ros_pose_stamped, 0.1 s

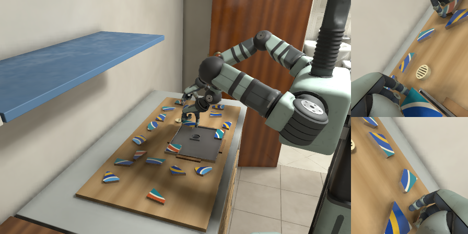R 632 -266 45, 0 0 -100, 95 31 0, 48, tips 13 -2 104, 13 81 105, 6 37 62, -8 34 56. L 534 -61 51, 10 -3 -99, -99 3 -10, 40, tips 12 -4 105, 12 -76 105, 5 -38 53, -9 -36 47. Base. Camera 67 920 639, 43 -78 -46, -88 -48 0
right_pose: {position: {x: 0.6320, y: -0.2660, z: 0.0447}, orientation: {x: 0.586, y: 0.811, z: -0.001, w: 0.000}}
right_gripper: {position: 0.0483}
right_thumb: {thumb_x: 0.0127, thumb_y: -0.0021, thumb_z: 0.1045}
right_index: {index_x: 0.0128, index_y: 0.0806, index_z: 0.1052}
right_middle: {middle_x: 0.0057, middle_y: 0.0370, middle_z: 0.0619}
right_ring: {ring_x: -0.0082, ring_y: 0.0337, ring_z: 0.0556}
left_pose: {position: {x: 0.5335, y: -0.0610, z: 0.0508}, orientation: {x: -0.694, y: 0.718, z: -0.046, w: 0.026}}
left_gripper: {position: 0.0399}
left_thumb: {thumb_x: 0.0123, thumb_y: -0.0042, thumb_z: 0.1046}
left_index: {index_x: 0.0121, index_y: -0.0758, index_z: 0.1055}
left_middle: {middle_x: 0.0051, middle_y: -0.0375, middle_z: 0.0529}
left_ring: {ring_x: -0.0086, ring_y: -0.0355, ring_z: 0.0471}
base: {forward: 0.0000, left: 0.0000, turn_left: 0.000}

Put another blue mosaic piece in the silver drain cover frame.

right_pose: {position: {x: 0.6321, y: -0.2665, z: 0.0446}, orientation: {x: 0.586, y: 0.811, z: -0.001, w: 0.000}}
right_gripper: {position: 0.0482}
right_thumb: {thumb_x: 0.0126, thumb_y: -0.0020, thumb_z: 0.1045}
right_index: {index_x: 0.0128, index_y: 0.0808, index_z: 0.1051}
right_middle: {middle_x: 0.0057, middle_y: 0.0370, middle_z: 0.0620}
right_ring: {ring_x: -0.0080, ring_y: 0.0336, ring_z: 0.0549}
left_pose: {position: {x: 0.5341, y: -0.0598, z: 0.0481}, orientation: {x: -0.694, y: 0.718, z: -0.043, w: 0.030}}
left_gripper: {position: 0.0247}
left_thumb: {thumb_x: 0.0127, thumb_y: -0.0186, thumb_z: 0.1047}
left_index: {index_x: 0.0141, index_y: -0.0608, index_z: 0.1055}
left_middle: {middle_x: 0.0051, middle_y: -0.0376, middle_z: 0.0528}
left_ring: {ring_x: -0.0086, ring_y: -0.0365, ring_z: 0.0471}
base: {forward: 0.0000, left: -0.0002, turn_left: 0.000}
